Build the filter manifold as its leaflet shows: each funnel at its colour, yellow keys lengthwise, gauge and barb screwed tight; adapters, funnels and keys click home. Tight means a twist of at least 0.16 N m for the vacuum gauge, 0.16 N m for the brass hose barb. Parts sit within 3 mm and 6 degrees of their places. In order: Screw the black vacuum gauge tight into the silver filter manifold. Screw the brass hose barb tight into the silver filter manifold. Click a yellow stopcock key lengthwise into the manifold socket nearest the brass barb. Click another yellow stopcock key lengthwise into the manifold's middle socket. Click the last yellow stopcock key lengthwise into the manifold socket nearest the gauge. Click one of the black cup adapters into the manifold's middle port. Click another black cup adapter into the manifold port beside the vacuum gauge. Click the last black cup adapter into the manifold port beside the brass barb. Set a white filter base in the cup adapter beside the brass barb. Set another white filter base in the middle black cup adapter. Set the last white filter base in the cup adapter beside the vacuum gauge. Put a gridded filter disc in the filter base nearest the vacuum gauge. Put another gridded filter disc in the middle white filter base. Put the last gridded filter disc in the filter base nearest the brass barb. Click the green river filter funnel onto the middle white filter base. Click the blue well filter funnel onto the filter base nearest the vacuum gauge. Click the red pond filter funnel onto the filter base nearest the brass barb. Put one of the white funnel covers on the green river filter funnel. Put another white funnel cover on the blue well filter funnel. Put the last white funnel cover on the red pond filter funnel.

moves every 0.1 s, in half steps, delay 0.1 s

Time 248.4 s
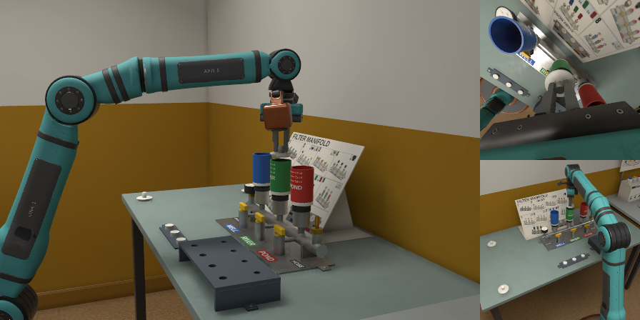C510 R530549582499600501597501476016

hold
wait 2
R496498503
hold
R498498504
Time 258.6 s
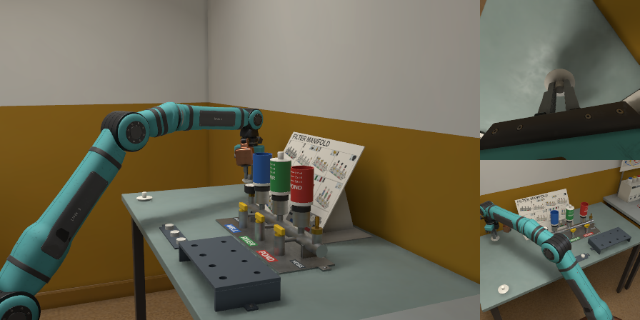C510 R511592713500600500597500475016

R507434379
R507434379
R506434378
R507434379
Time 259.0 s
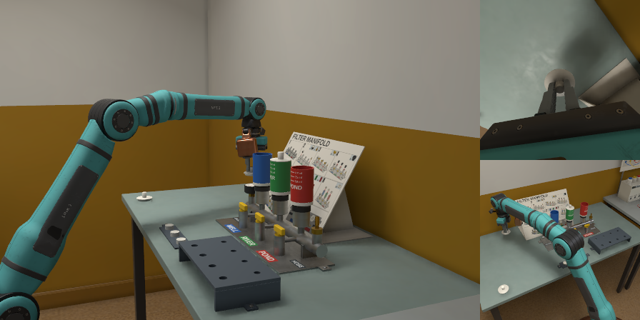C510 R513581692500600500597500475016

R508436377
R507434379
R506434378
R506434378
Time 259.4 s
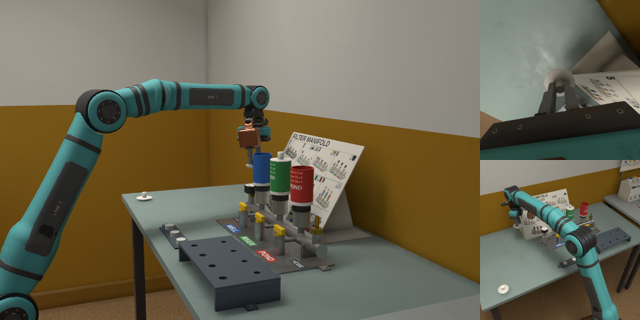C510 R514570671500600500597500476016

R507436379
R507436379
R507436379
R507434379
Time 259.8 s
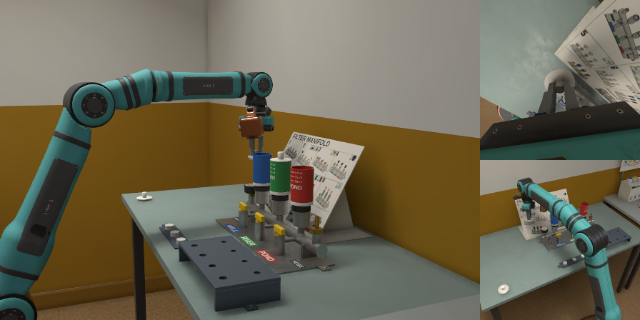C510 R516559650500600500597500476016

R507436379
R507438376
R506446378
R505460387
